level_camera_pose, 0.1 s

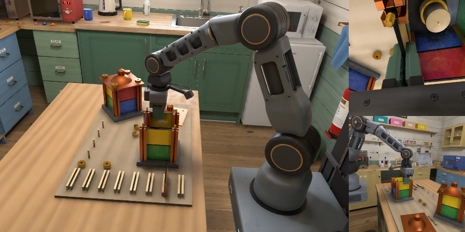R -30 504 842, 0 100 0, -4 0 -100, 3. Base. Camera 649, 3 52 86, 100 -5 0
R493626460500600500496500400003 B500500500

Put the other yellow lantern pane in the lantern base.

R493626460500600500496500400014
